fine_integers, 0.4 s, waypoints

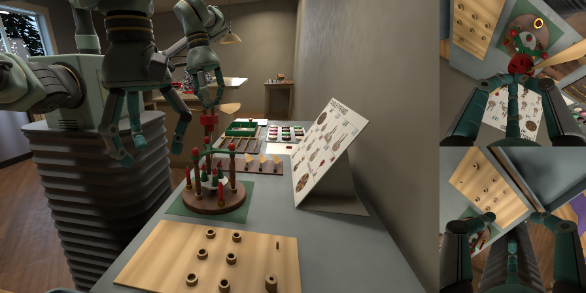R 420 -365 286, 1 -2 -100, -95 -32 -1, 67, tips 0 -42 147, 36 21 146, -37 21 147. L 429 -41 305, 20 -9 -98, -86 46 -22, 3, tips 0 12 147, 7 -3 146, -8 -4 146. Base. Camera 614 -660 401, -24 91 -33, 97 24 -4
42015,-36507,28585,25421,-18327,350,6749,0,-4181,14673,3587,2086,14622,-3650,2063,14680,42923,-4053,30536,-15539,25777,-2763,300,0,1207,14680,729,-342,14618,-759,-354,14629,0,0,0

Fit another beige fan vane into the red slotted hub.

42006,-36526,28581,25407,-18317,362,6853,0,-4236,14673,3704,2170,14626,-3682,2080,14685,42856,-4150,29354,-15315,25939,-2750,0,0,1197,14679,-550,-273,14010,502,-288,14036,-6,1,-2
